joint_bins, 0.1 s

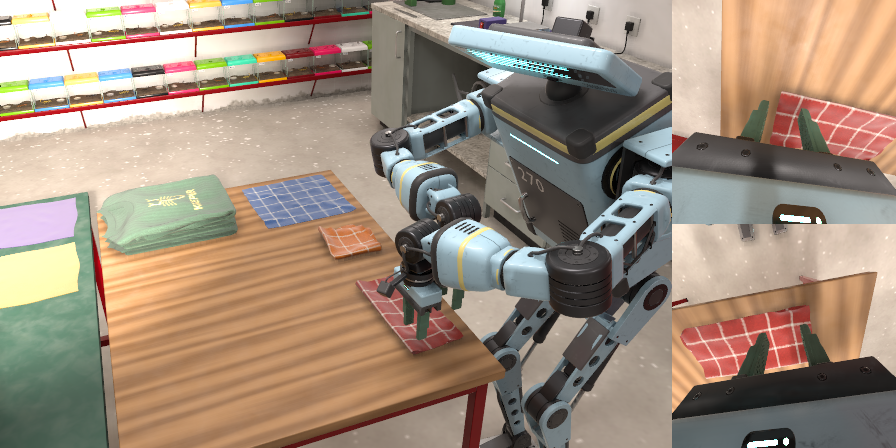R joints 104 1 -91 97 78 -90 92, 386 78 866, 1 0 -100, -6 100 0, 44. L joints 110 31 -98 99 84 -81 -108, 494 127 855, -1 0 -100, 6 -100 0, 42. Torso joints 417. Base. Camera 991 1022 1693, -30 -81 -50, -94 35 -2

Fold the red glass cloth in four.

127 126 127 125 127 129 127 103 127 129 128 130 126 130 129 97 128 128 128 128
